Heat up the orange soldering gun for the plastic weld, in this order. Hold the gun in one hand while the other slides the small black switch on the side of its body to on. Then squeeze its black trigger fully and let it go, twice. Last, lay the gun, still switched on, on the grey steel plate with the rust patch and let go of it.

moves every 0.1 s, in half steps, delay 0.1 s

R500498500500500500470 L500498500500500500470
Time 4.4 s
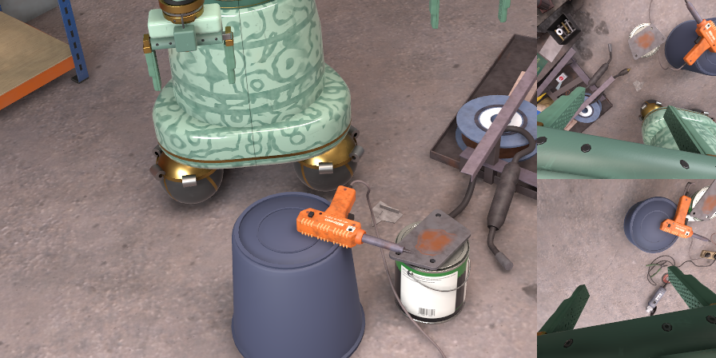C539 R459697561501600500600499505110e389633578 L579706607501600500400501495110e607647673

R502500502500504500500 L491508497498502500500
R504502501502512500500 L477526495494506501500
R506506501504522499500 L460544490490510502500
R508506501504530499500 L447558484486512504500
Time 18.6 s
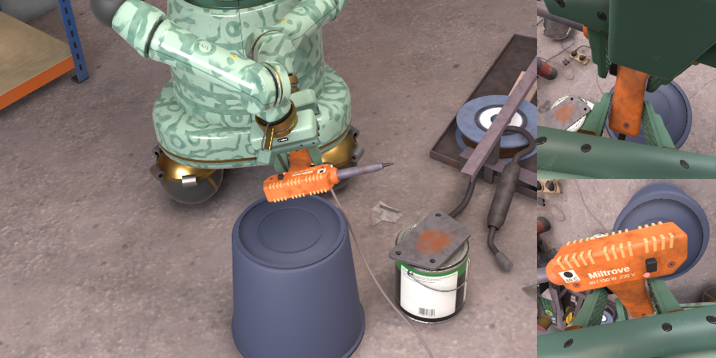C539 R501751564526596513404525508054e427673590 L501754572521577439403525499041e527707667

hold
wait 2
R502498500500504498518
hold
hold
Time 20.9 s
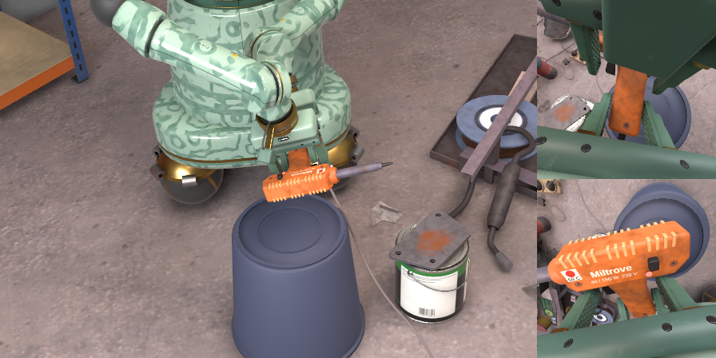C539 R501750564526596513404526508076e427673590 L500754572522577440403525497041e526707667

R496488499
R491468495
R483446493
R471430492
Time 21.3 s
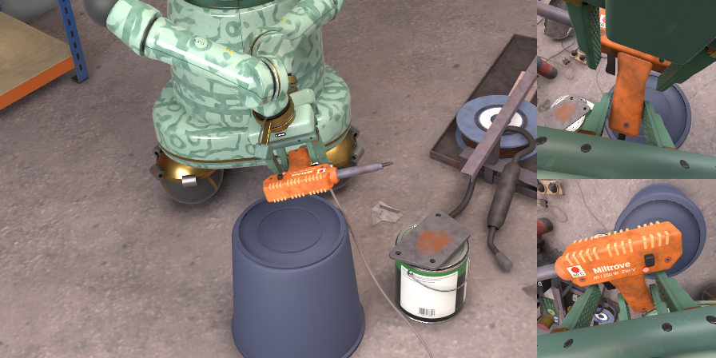C539 R499744563527595513404526508076e423670587 L500754572522577440403525497041e526707667

R454426493 L502502500498498502500
R432434494502502500500 L510510497499492508500
R416444495 L517522491500488516500
R410452495 L524532488501482522500
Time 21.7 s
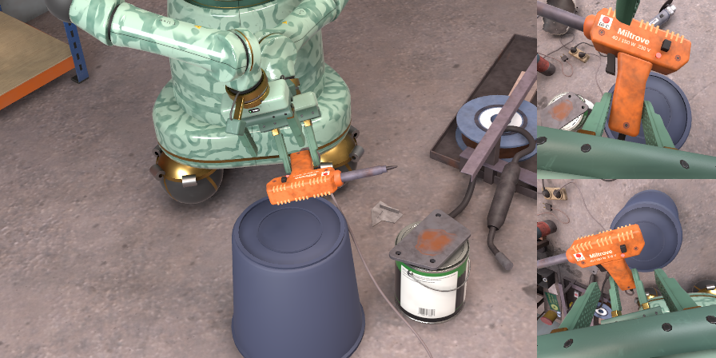C539 R486730561527595513404526509076e406663583 L502757571520578441402519493041e527707666

R421460500 L528538486502478526500e516502487
R437468499 L530540485500478528500
R462480500 L532540485500478528500
R482490501 L532540485502476528500
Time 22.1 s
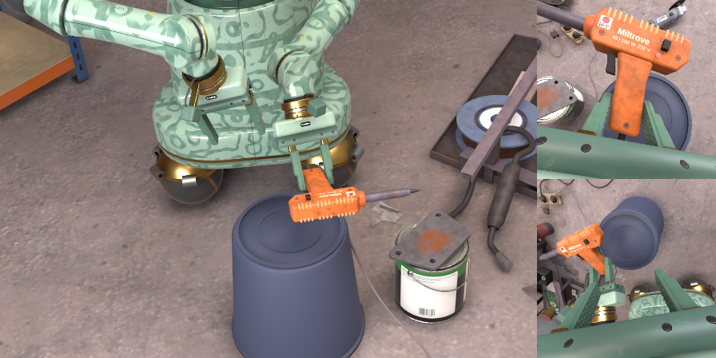C539 R473724561527595513404526509076e393659583 L509767567513582445403499477041e530708663

L532538487500476528500
L534538495498476527500
L539532506495474523500
L548526525493470517500
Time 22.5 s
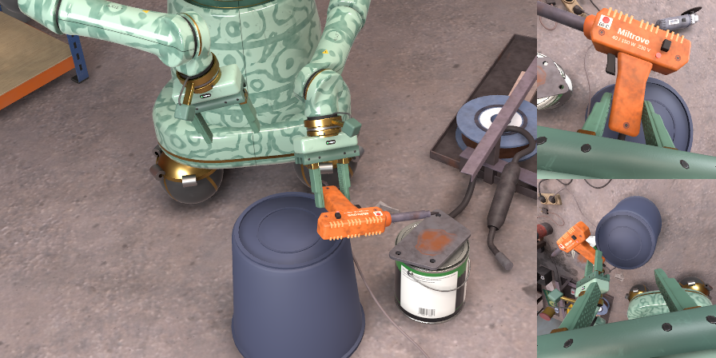C539 R472724561527595513404526509076e392659583 L516775566506584446411480459041e533708662

L553520541490468512500
L557514552487466508500
L561514555487466506500
L565518557488466504500e490488552
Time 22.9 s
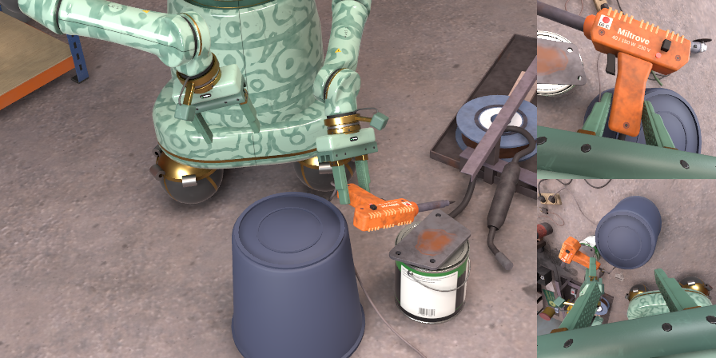C539 R472724561527595513404526509076e392659583 L528779576514580442425470441041e532706673

L569532552494470499500e491492534
L571552542504480489500e496500503
L565562529516492485500e506506473
L555556514524500488500e515508455
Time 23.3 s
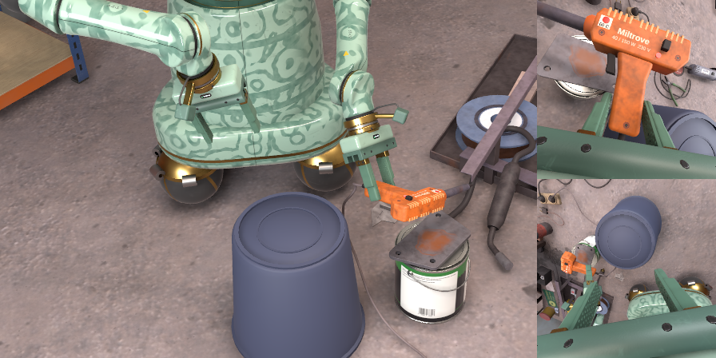C539 R472724561527595513404526509076e392659583 L543790585526581447434475429041e532706675

L543546506531502489500e518510445
L536540500533504491500
L528530500529504493500
L522520501521504495500
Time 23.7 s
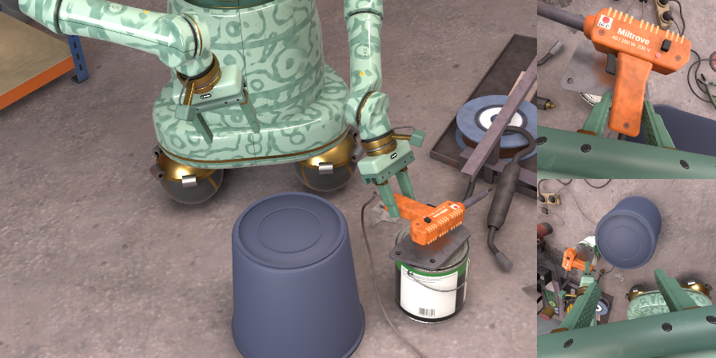C539 R472724561527595513404526509076e392659583 L551799586530589466432495427041e536707663

L514512500514502496500
hold
hold
hold
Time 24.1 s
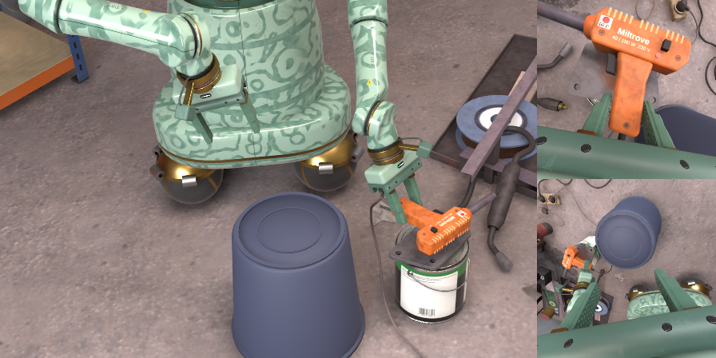C539 R472724561527595513404526509076e392659583 L552801586530591472431501428041e536707659

hold
L499516504
L497534509
L495542509
L497542507
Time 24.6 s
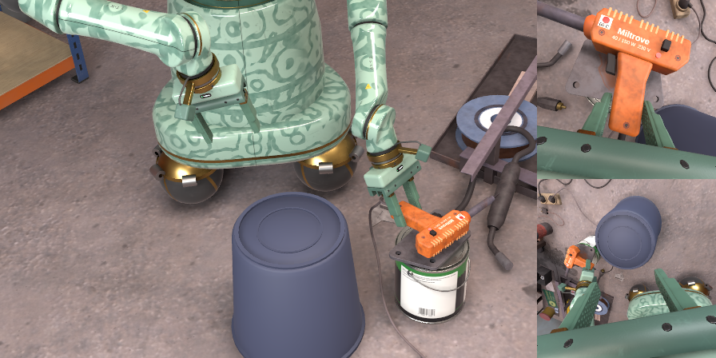C539 R472724561527595513404526509076e392659583 L552806587530591472431501428041e536707655

L499534504
L500522502
L500508502
hold
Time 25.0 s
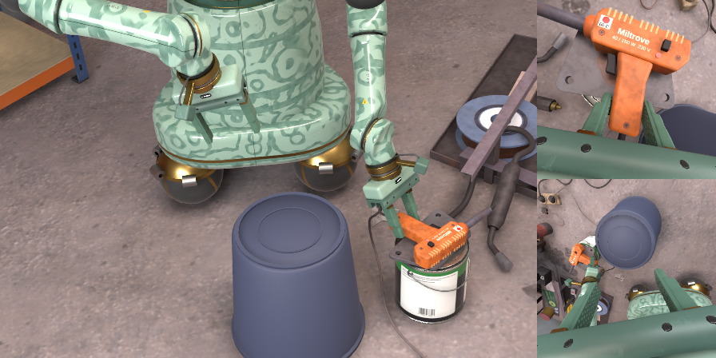C539 R472724561527595513404526509076e392658583 L552813588531591471431501428041e535707649

hold
hold
L500500500502500502534
hold
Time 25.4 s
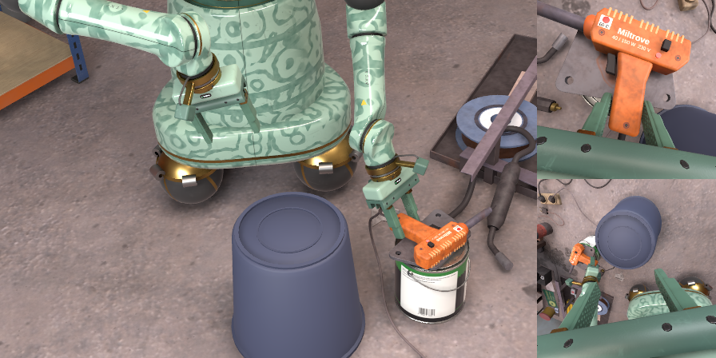C539 R472724561527595513404526509076e392659583 L552813588531591472431501428043e535707649

hold
hold
L498496500
L493476505
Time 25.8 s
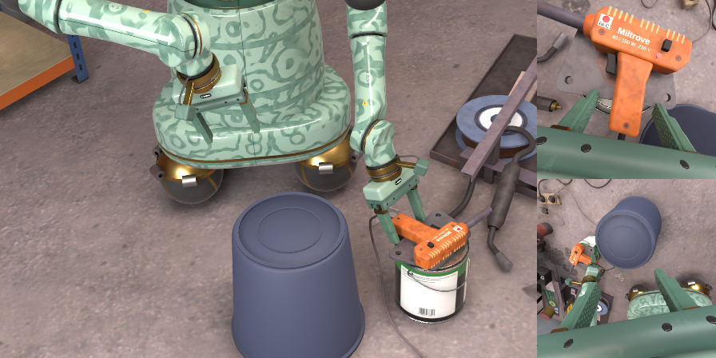C539 R472724561527595513404526509076e392659583 L552813588530591472431501428075e535707649

L488452512
L484426517
L482410517e491498586
L486402512e489494574
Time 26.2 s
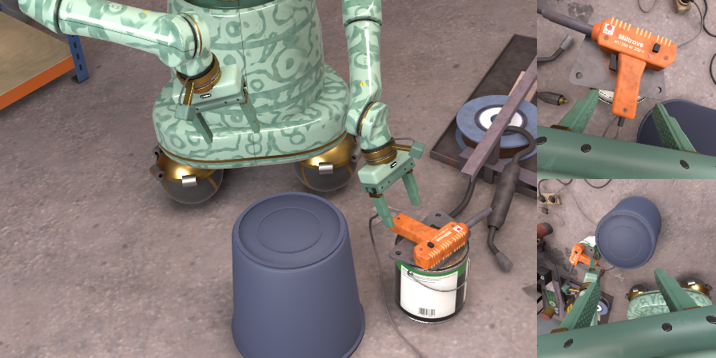C539 R472724561527595513404526509076e392659583 L548799591530591472431501428075e534707665

L491402509e487492561
L495418505
L499440504
L498468502
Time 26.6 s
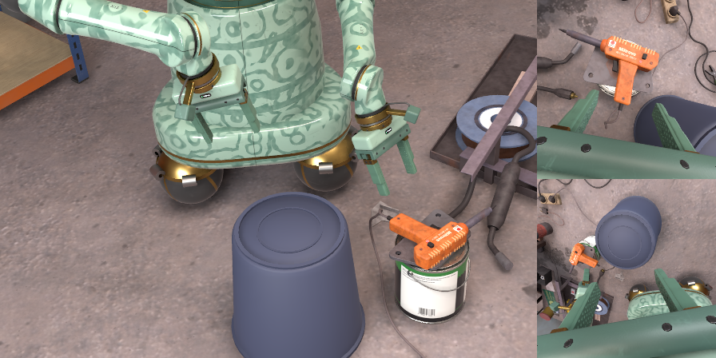C539 R472724561527595513404526509076e392659583 L547782592530591472431501428075e531706675

hold
hold
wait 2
L500498500498500500500
hold
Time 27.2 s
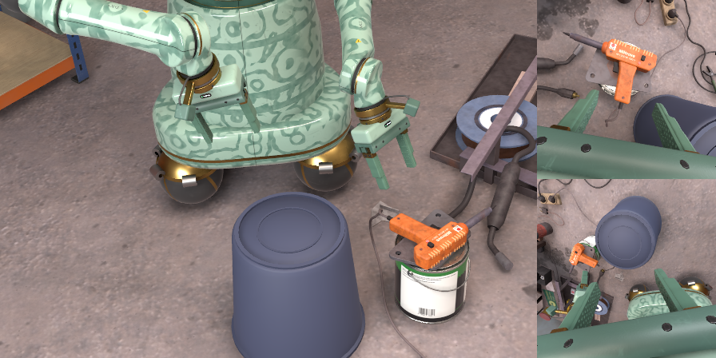C539 R472724561527595513404526509076e392659583 L547781592530591472431501428075e530706675

hold
hold
hold
hold
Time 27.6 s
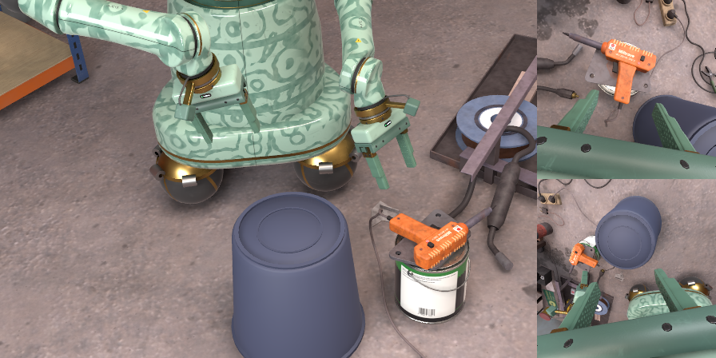C539 R472724561527595513404526509076e392659583 L547781592530591472431501428075e531706676

hold
hold
hold
hold
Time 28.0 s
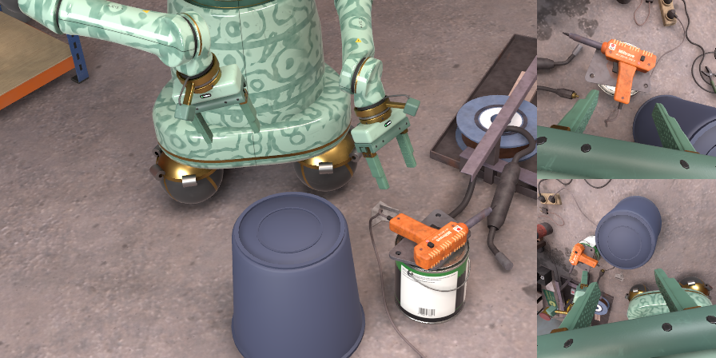C539 R472724561527595513404526509076e392659583 L547781592530591472431501428075e531706676

done
